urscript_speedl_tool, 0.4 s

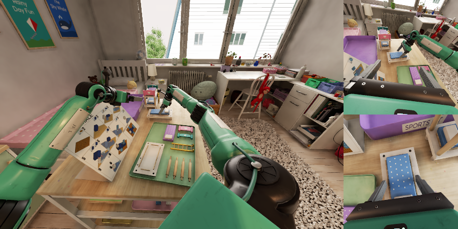R -93 511 841, -50 87 2, 4 0 100, 82. L -216 262 559, 35 47 81, 92 0 -39, 110. Base. Head -45 34. Camera 582, 0 55 83, 100 0 0

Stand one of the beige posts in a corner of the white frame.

speedl(in_tool([-0.001, -0.107, -0.076, 0.22, -0.09, -0.35]), a=5) # right
rq_move(65) # right
speedl(in_tool([0.000, 0.000, 0.000, 0.00, 0.00, 0.00]), a=5) # left
rq_move(0) # left
set_base([0.000, 0.000, 0.000])
set_head([0.00, 0.00])
